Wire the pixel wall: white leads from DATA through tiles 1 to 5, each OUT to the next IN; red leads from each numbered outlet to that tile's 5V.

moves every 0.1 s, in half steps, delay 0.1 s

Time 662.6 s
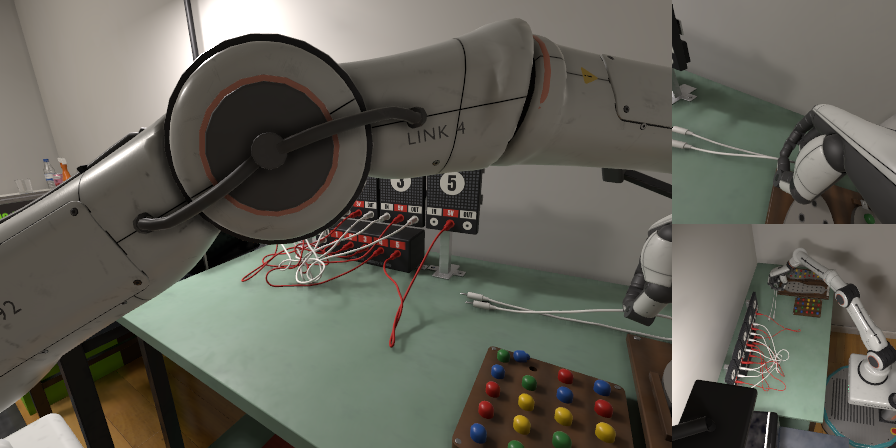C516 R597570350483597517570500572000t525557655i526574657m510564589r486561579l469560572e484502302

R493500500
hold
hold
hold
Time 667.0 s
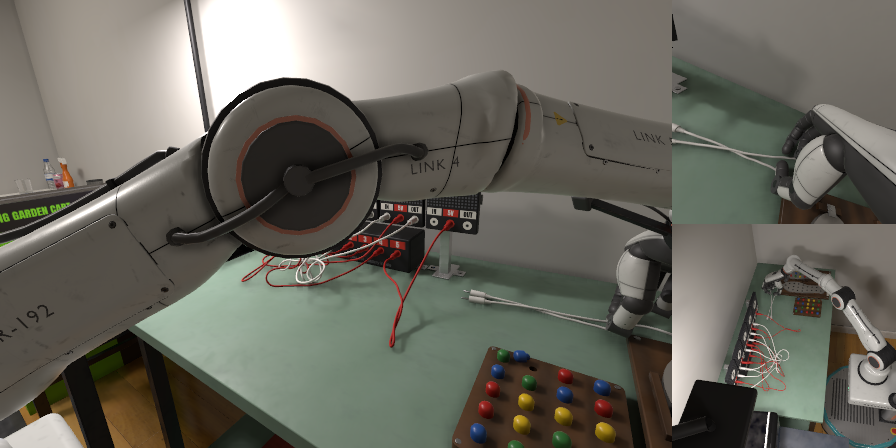C516 R600579359487598513569500572004t525548654i525585657m509562605r486557594l469555585e485506306

R467480506505496506500
R445486512507492510500
R430492516510488514500
R424494517511486515500
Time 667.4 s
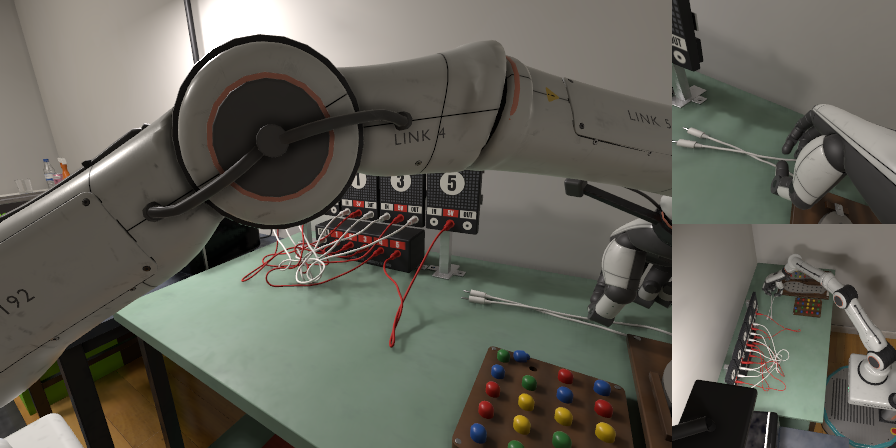C516 R591575361480597517566500575004t525548654i525585657m509562605r486557594l469555585e482501306

R421496517511486515500
R420496519511486515500
R422496520511486515500
R422498520513486517500
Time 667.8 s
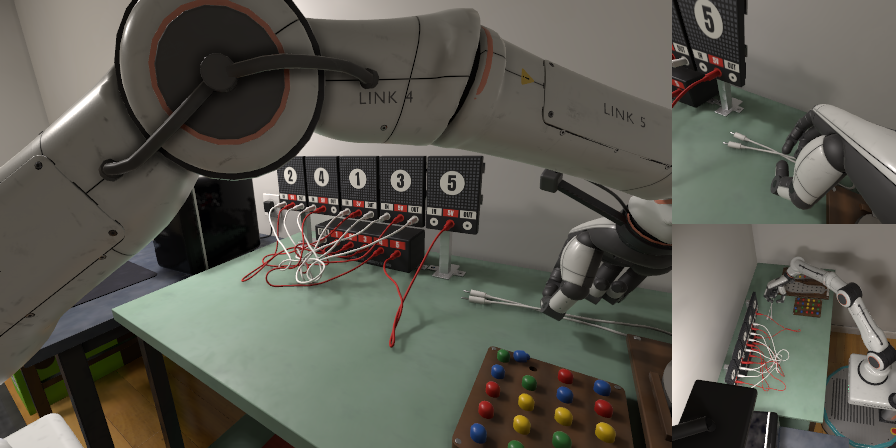C516 R574573365469592522558500581004t525548654i525585657m509562605r486557594l469555585e477493305

R431498517511486515500
R443498514508488513500
R464498509506492509500
R482500504
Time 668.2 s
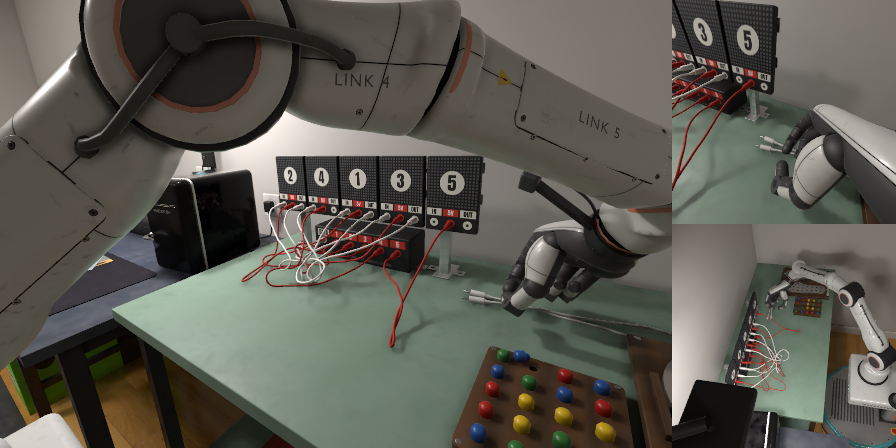C516 R562572368460588525551499586004t525548654i525585657m509562605r486557594l469555585e474489305

hold
hold
hold
R491504509500498500500
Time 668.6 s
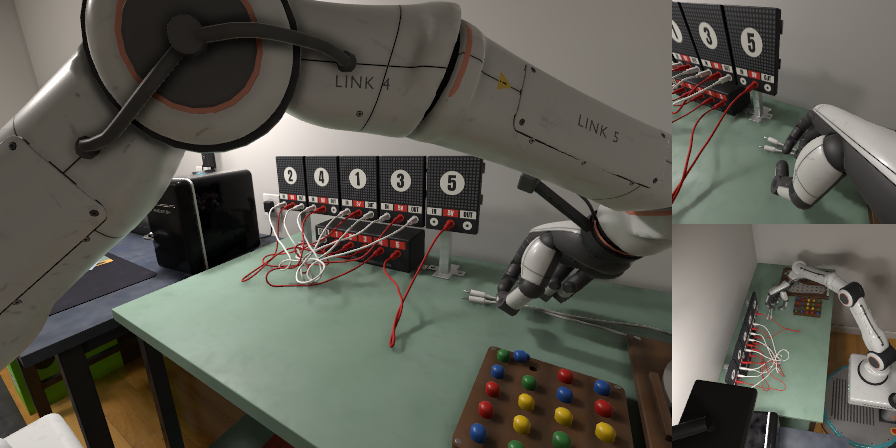C516 R560572369457587525550499587004t525548654i525585657m509562605r486557594l469555585e474489305

R483508520499494502500
R476510534499490502500
R471512541502488501500
R470512545502488501500
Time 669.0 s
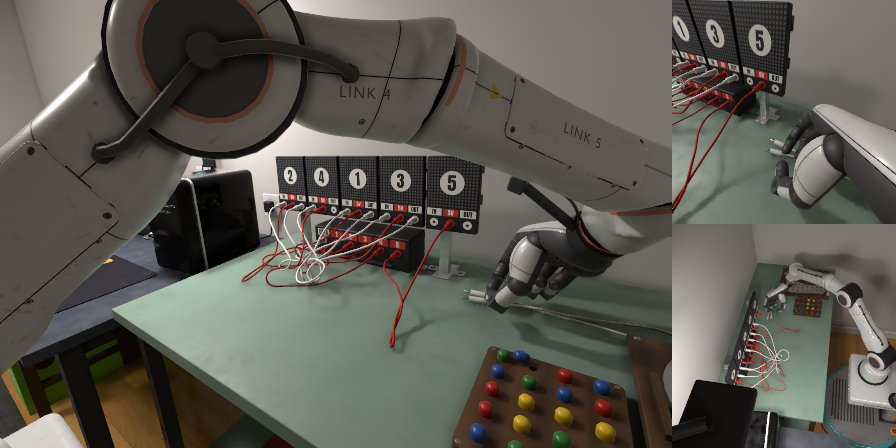C516 R557574373456587523546500589004t525548654i525585657m509562605r486557594l469555585e475490307

R471514543500488503500
R474514536500490503500
R479518526500494500500
R486516512
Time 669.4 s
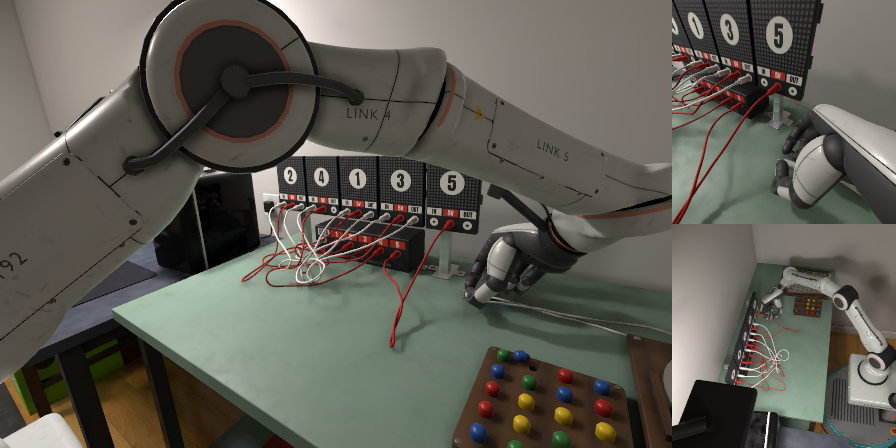C516 R551577382452586519538501593004t525548654i525585657m509562605r486557594l469555585e476493312

R492516501500498500500
R494514491
R493508485
R493504483
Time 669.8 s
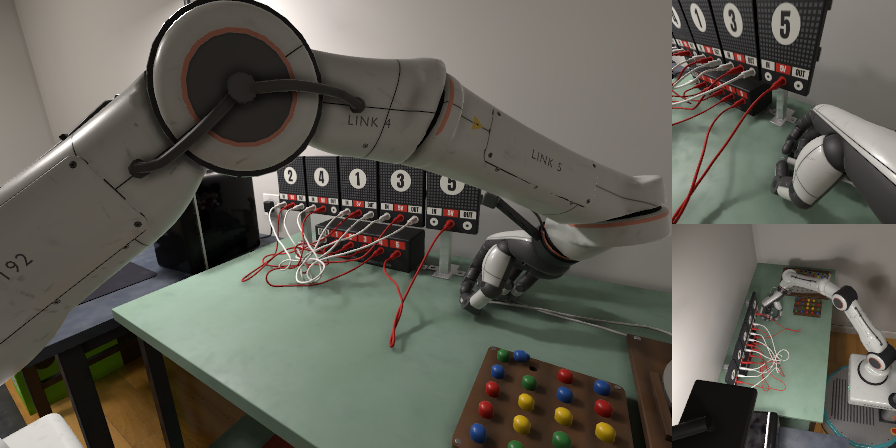C516 R550580382452586518536501593004t525548654i526585657m509562605r486557594l469555585e476494312

R495504479
R495504479
R496504478
R497504480
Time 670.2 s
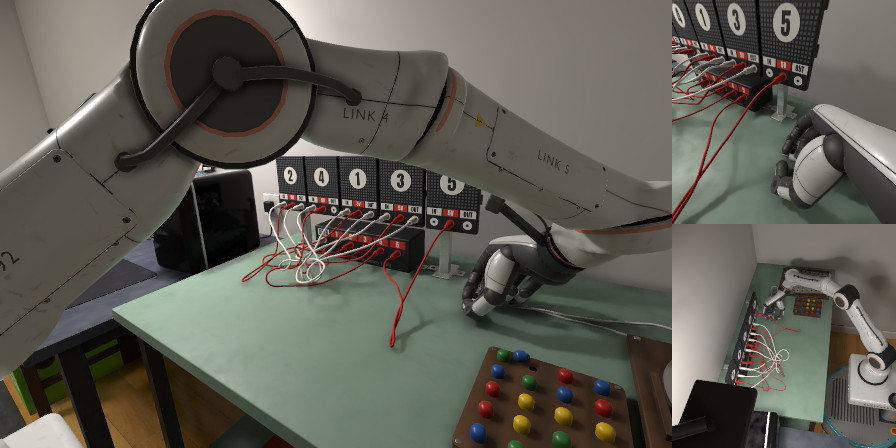C516 R550580378452586519537500593004t525548654i526585657m509562605r486557594l469555585e476492310

R498504486i499500499
R497504493
hold
hold
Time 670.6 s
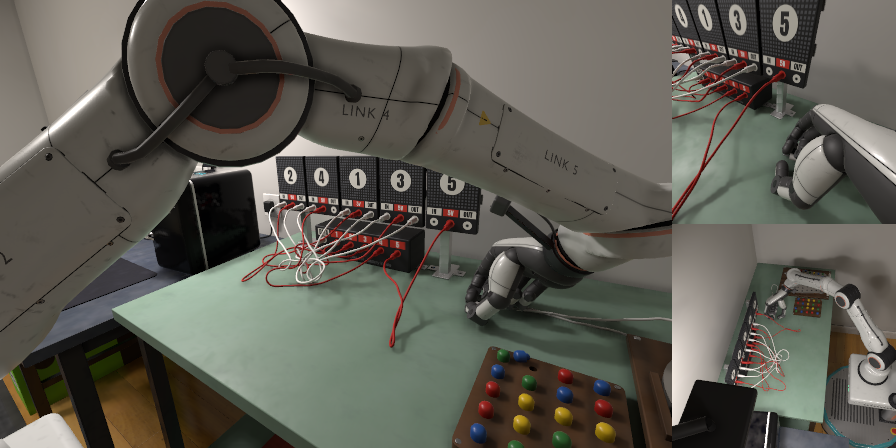C516 R550580375452586519536500593004t525548654i525585656m509562605r486557594l469555585e476492309

Ri499499500
R496504499
hold
hold
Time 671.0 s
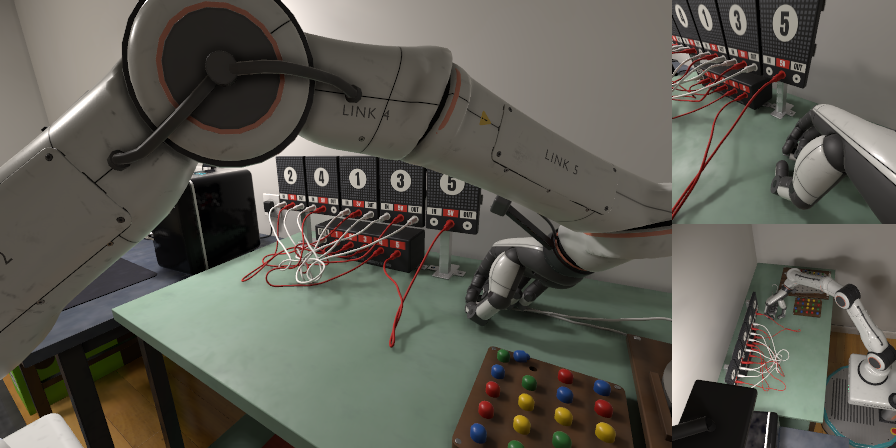C516 R550580375452586519536500593004t525548654i525585656m509562605r486557594l469555585e476492309

Ri499499501
hold
R496502499
R496496502
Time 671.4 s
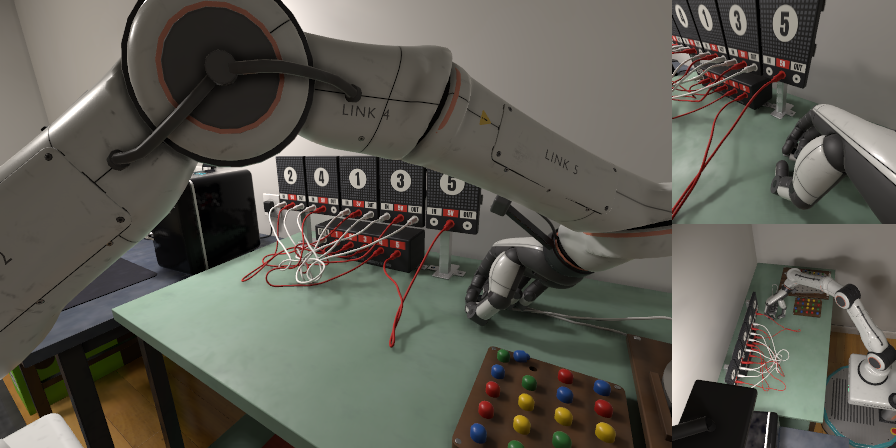C516 R550580375452586519536500593004t525548654i525585657m509562605r486557594l469555585e476492309

R498490503
R504482501i500500499
R513480495
R527486487500502500500
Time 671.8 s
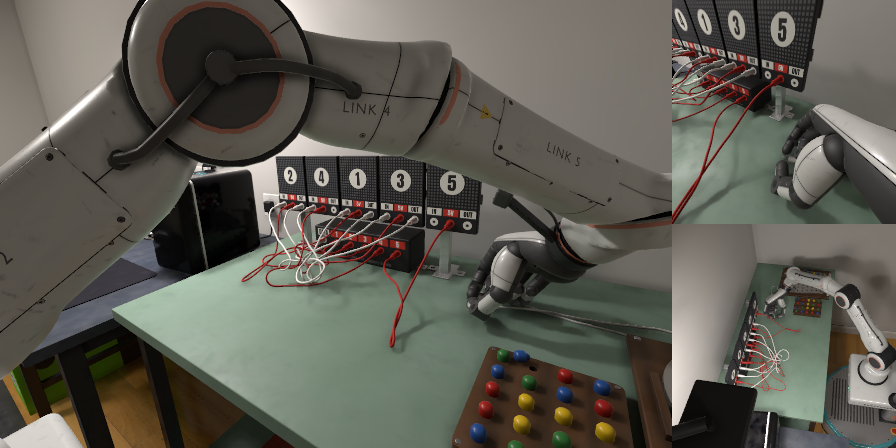C516 R551577375452586518536501593004t525548654i525585657m509562605r486557594l469555585e476492309

R534492480502504501500
R540496475
R537496475500504500500
R527498483
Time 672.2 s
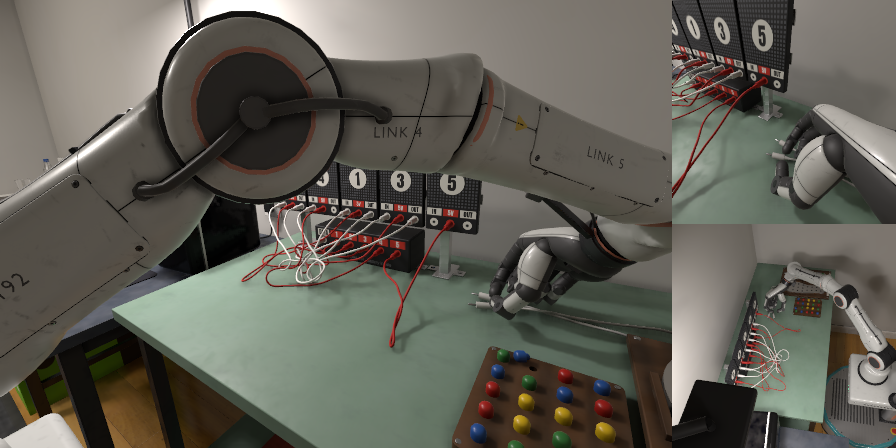C516 R558576372452586520538500592004t525548654i525585657m509562605r486557594l469555585e480497308

R517498487
R506500492
hold
hold
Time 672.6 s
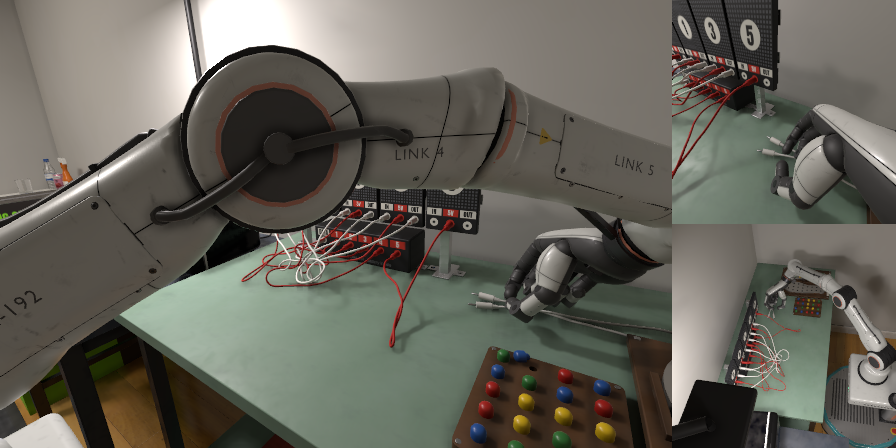C516 R563575369452586520539501592004t525548654i525585657m509562605r486557594l469555585e483502307

R490502510501496498500
R484504518501492498500
R477506528500486497500
R473508530500482497500
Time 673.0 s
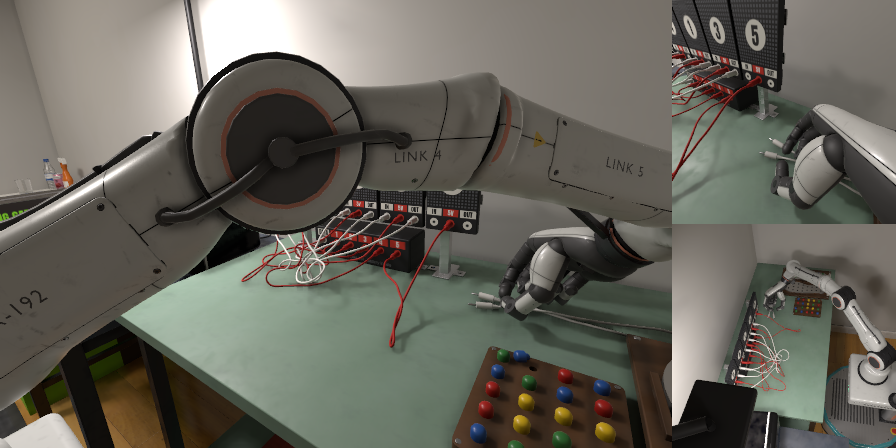C516 R562576371452586518536500593004t525548654i525585657m509562605r486557594l469555585e483502308

R476512527500484500500
R482518514500490500500
R489514502
R490512493
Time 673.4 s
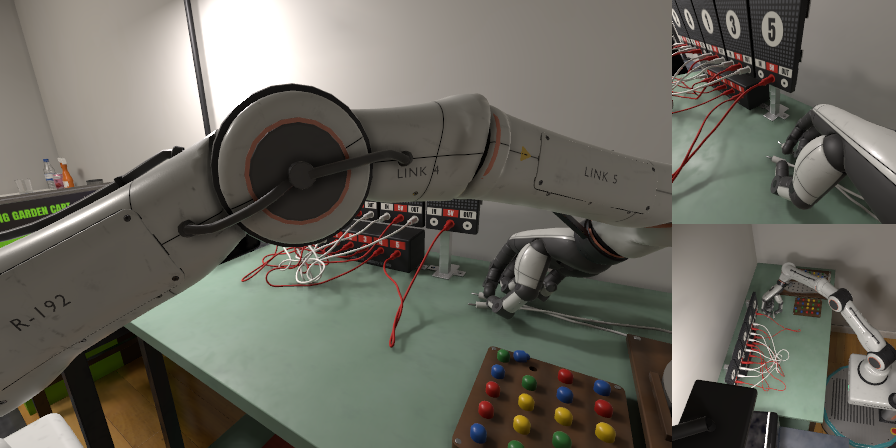C516 R559578376451586513526500596004t525548654i525585657m509562605r486557594l469555585e484506311

R490510486
R491508481
R491508479
R491508479
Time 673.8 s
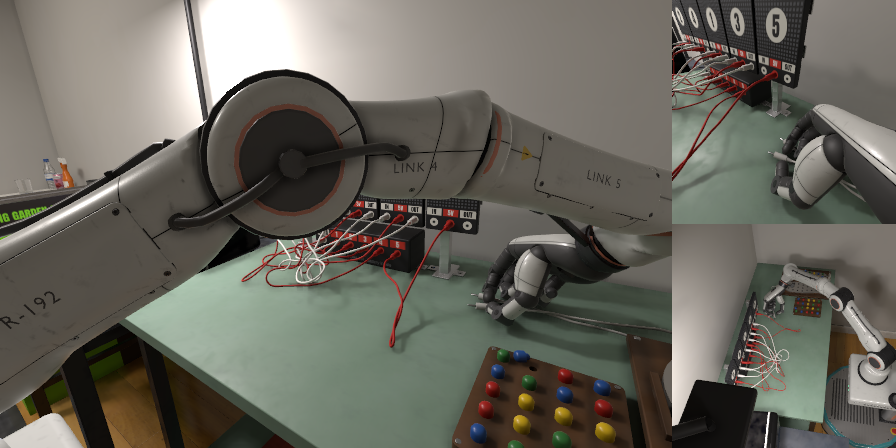C516 R557579373452586514526499597004t525548654i525585656m509562605r486557594l469555585e483504310

R491508481i500500501
R493508485
R494506491
Ri499500501
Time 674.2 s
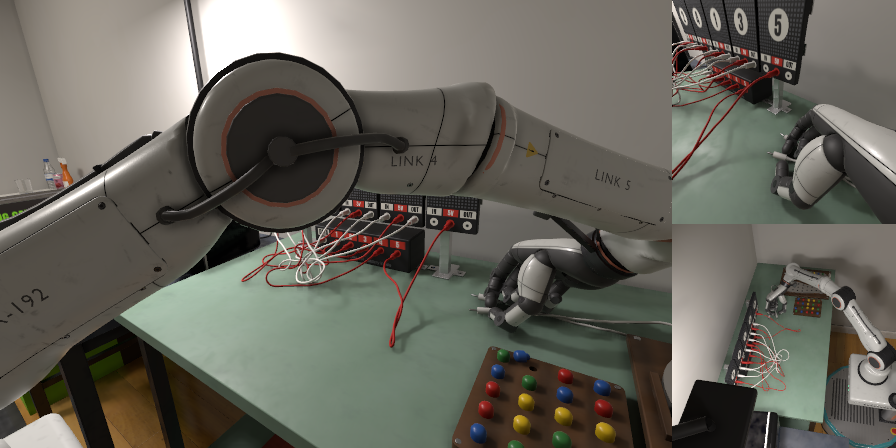C516 R557580370452586514526499597004t525548654i526585657m509562605r486557594l469555585e483502308

R496504499
hold
hold
Ri500500499
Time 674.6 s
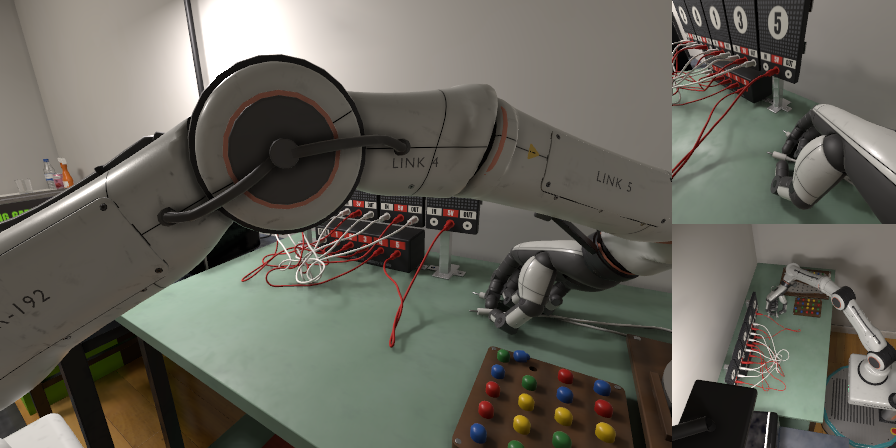C516 R557580369451586514526499597004t525548654i525585658m509562605r486557594l469555585e483502308

hold
hold
hold
hold
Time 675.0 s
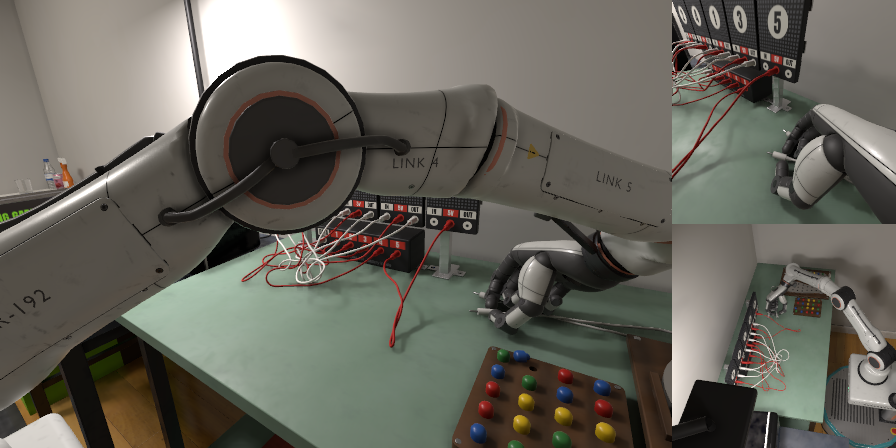C516 R557580369451586513526500597004t525548654i525585657m509562605r486557594l469555585e483502308

hold
R496502502
R497502505502498501500
R495504507500498503500
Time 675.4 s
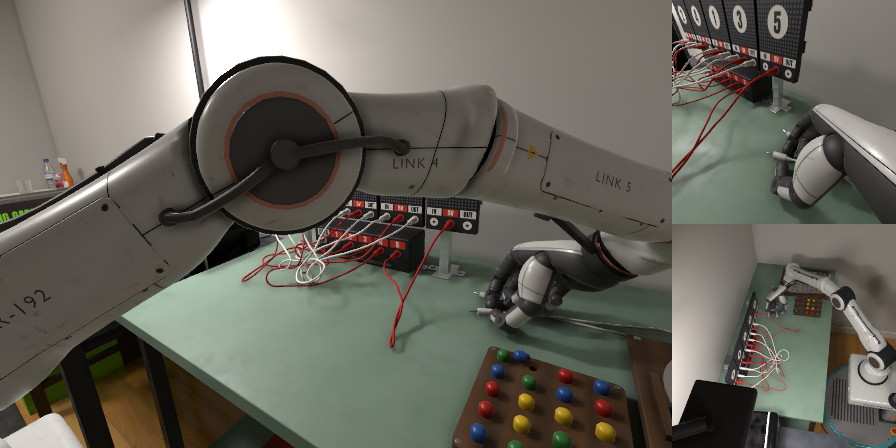C516 R557581370451586513526500597004t525548654i525585657m509562605r486557594l469555585e483502308

R496506509500498503500
R496506509
R495506507500498500500t499500500
R495506504
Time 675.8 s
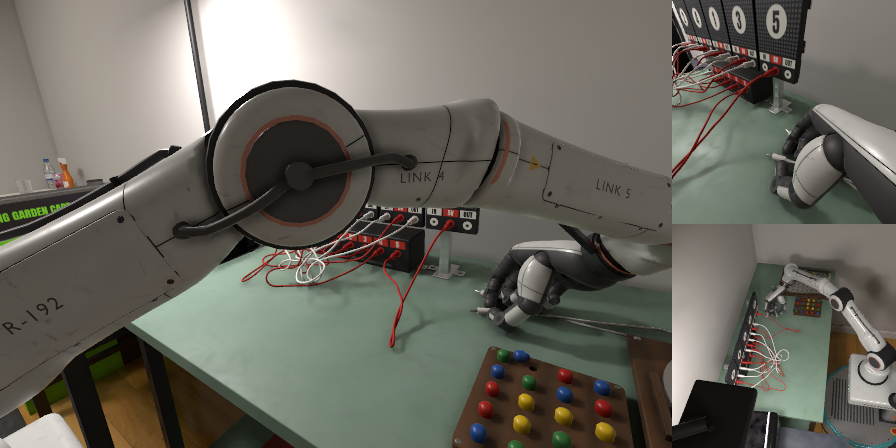C516 R557581371450585513524500597004t525548654i525585656m509562605r486557594l469555585e484505309

hold
Rt498501501
hold
Rt498498501i500504501
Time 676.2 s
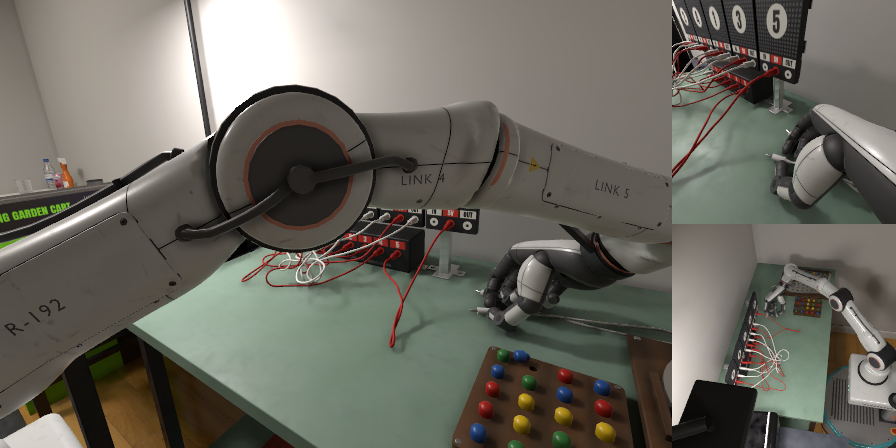C516 R557581371450586513524500597004t525548654i525585656m509562605r486557594l469555585e485506310

R493504500t498497500
R492502501i499503500
R490500500t498497501i499502500
R490502500t498497501
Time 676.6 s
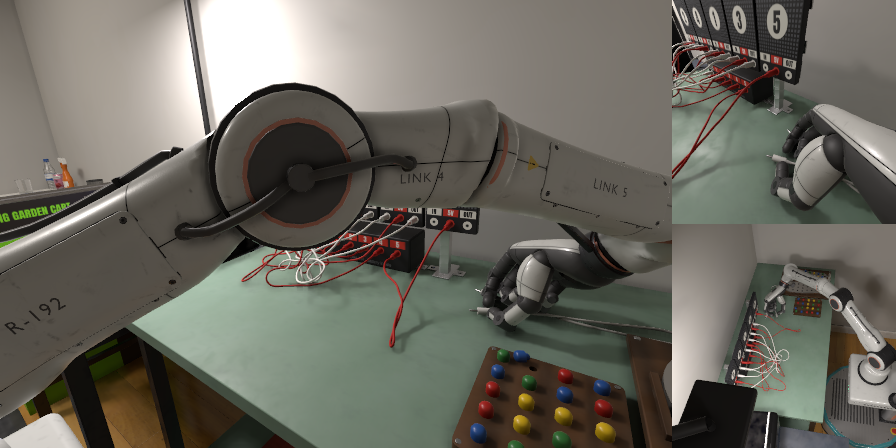C516 R557581372450586512524500597008t524546654i525588657m509562605r486557594l469555585e485506310

R493504500
R493508500i500499500
Rt500498501
hold
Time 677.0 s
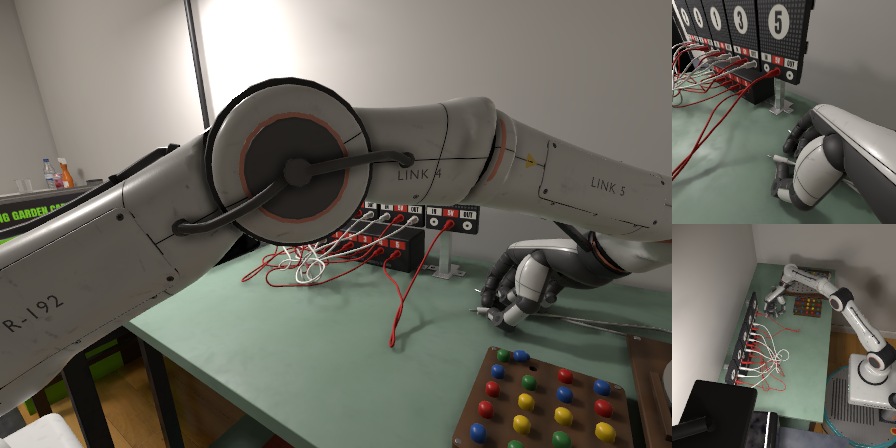C516 R556581372450586513524500597009t523545654i525589657m509562605r486557594l469555585e484505310

Rt500498502
hold
Rt500501502i500497500
Rt501504501i501495500
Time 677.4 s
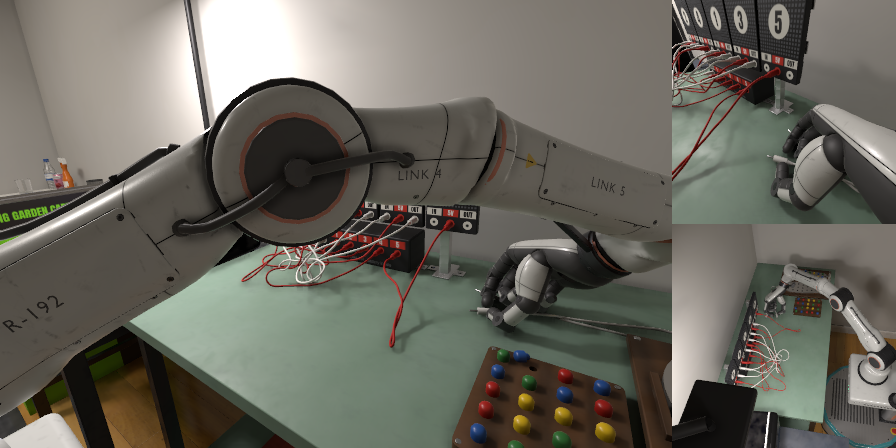C516 R556581372450586512524500597008t524545654i525588657m509562605r486557594l469555585e484505310

Ri501495500
R494508501502500501500t500504500i500495500
R494506501i500495500
Rt499503500i500495500
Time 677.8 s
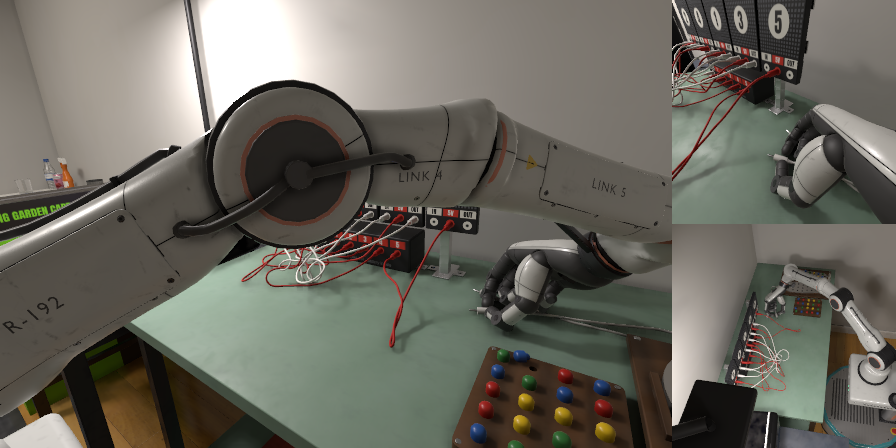C516 R556581372449585512524500597001t525549654i526582657m509562605r486557594l469555585e484505310

Rt499503500i501495500
Rt499503501i500499500
Rt500502499i501497498r500500499l501500499
Rt500505498i501494497m500500496r500500496l501501496
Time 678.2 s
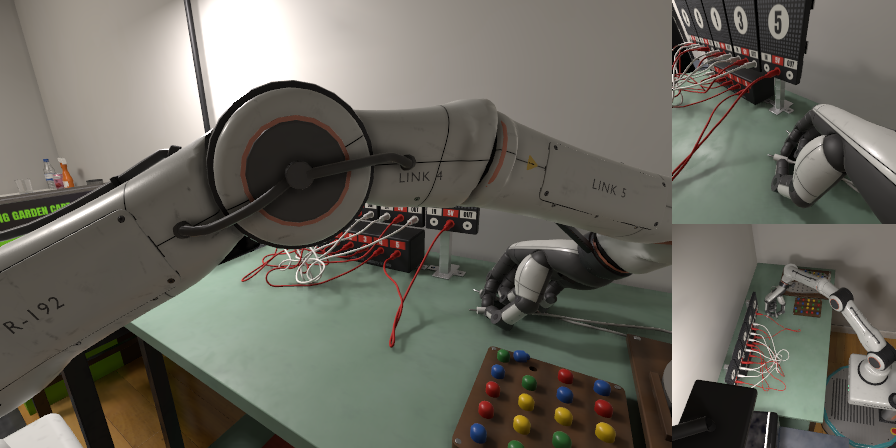C516 R556581372449585513524500597000t525551655i526579657m509562605r486557594l469555585e484505310

Rt500508496i501491495
Rm500500495r500500496l501501496
Rm500500495r500500496l501501496
Rr500500496
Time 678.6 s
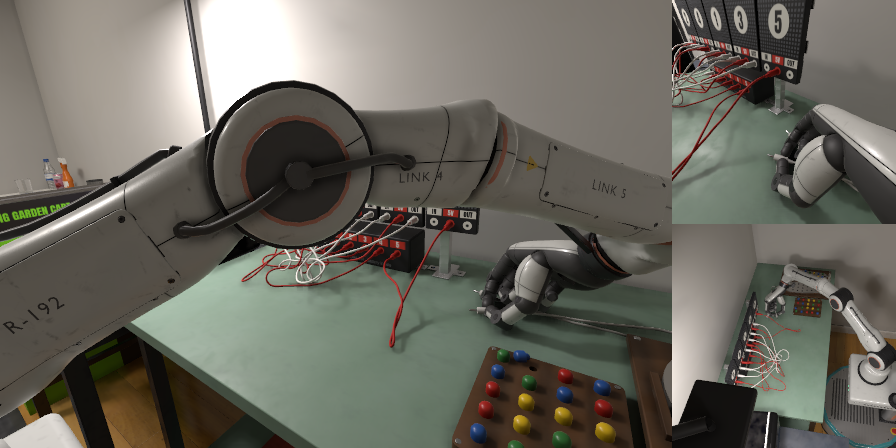C516 R556581372449585513524500597000t525551654i526577656m509562600r486557589l470556580e484505310

Rm500500496r500501496l500501497
Rm500500496r499501496l500501497
hold
R494500501m500500496r499501496l500501497
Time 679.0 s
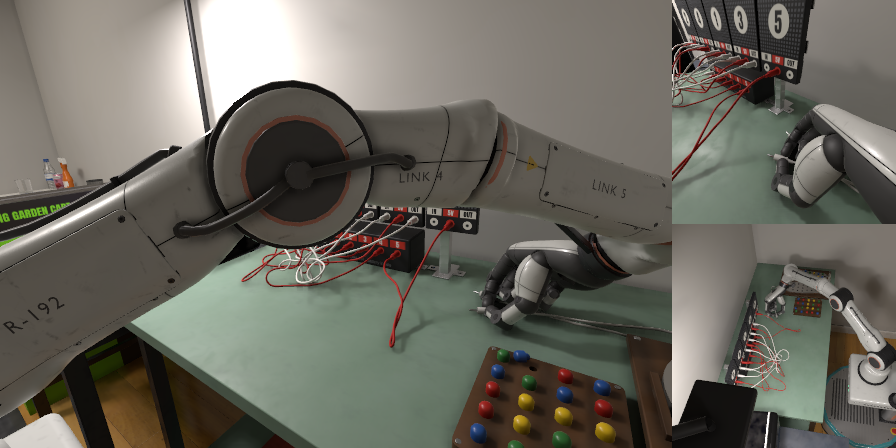C516 R556581372449585513524500597000t525552654i526577656m509562595r486558585l470558577e484505310

R495494504m500500496l500501497
R495486507
R495476507t500505498i501495498m500501497r500502498l500501498
R490462503500502500500t500503499i500497499m500502499
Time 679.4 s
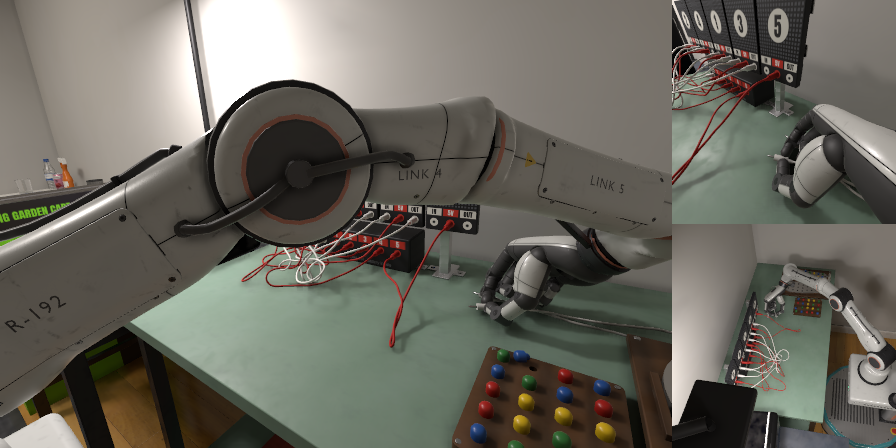C516 R556579373449585513524500597000t525552654i526577656m509562590r486559581l469559573e484505310

R486446502500506500500l501500500
R480434500500510500500m500500501r500501501l501499501
R476430500500512500500i501496498m500500502
R470430501500516500500t501504499i501495498m500500501
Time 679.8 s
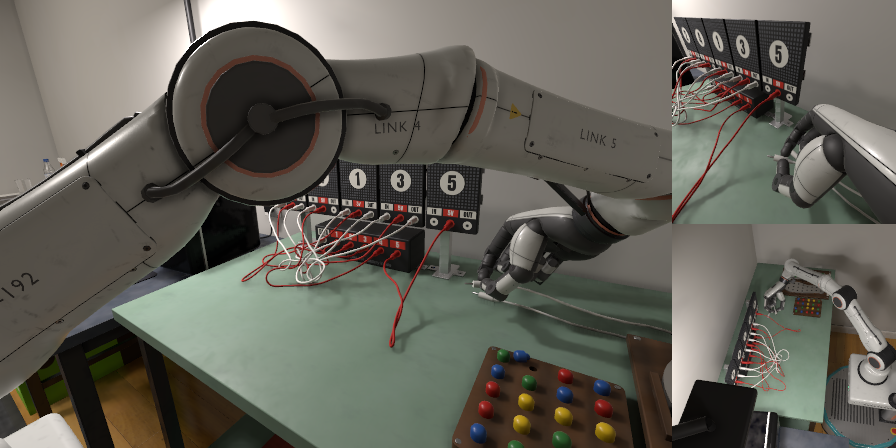C516 R554567373450585515529500596000t524551654i526578657m509563590r486561580l469559573e480498309

R468434504500520500500t501505498r499500499
R463440508500526500500t501506497i501494497m500500499l500501499
R458444507500528500500t501507497
R457450509500528497500t501508497i501493496m500500499r500501499
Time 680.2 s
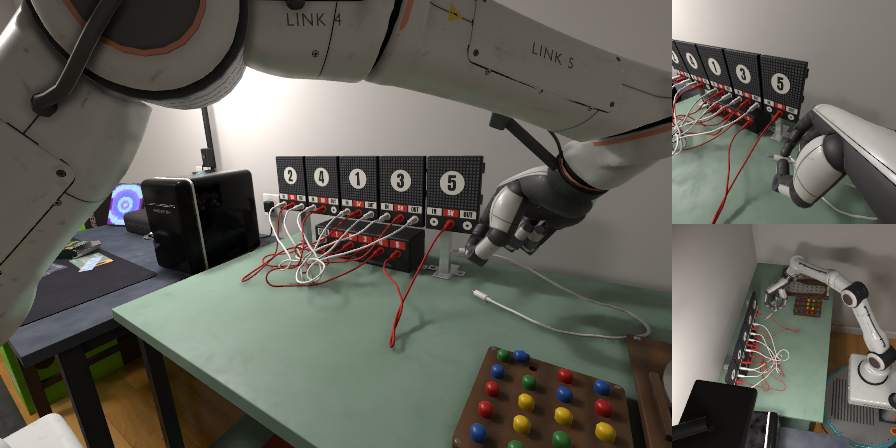C516 R547553375453585524545500589000t524551654i526577657m509564590r485560580l469559573e467482307

R460458511498530499500
R466474513500530500500t501509496i502491496
R471488513500528500500
R472494515500528500500
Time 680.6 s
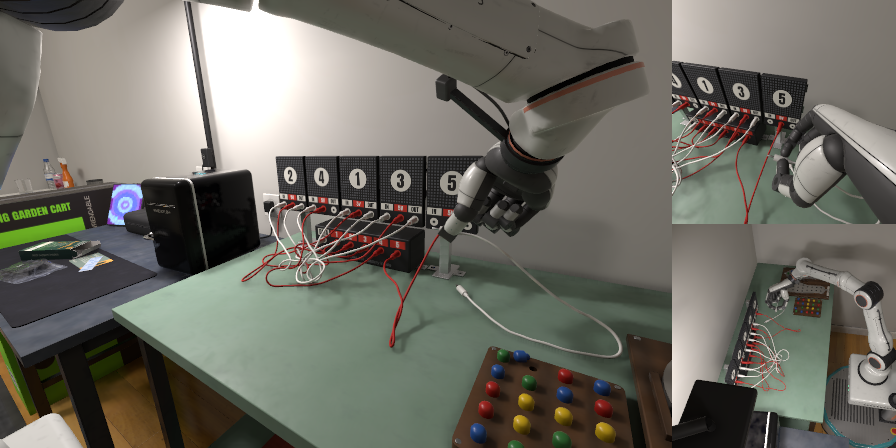C516 R540545378460585533564500577000t525552655i526577657m509564590r486561580l469560572e450469304

R471494516498530499500
R471494516500530497500
R472494515500528497500
R472496515500528500500
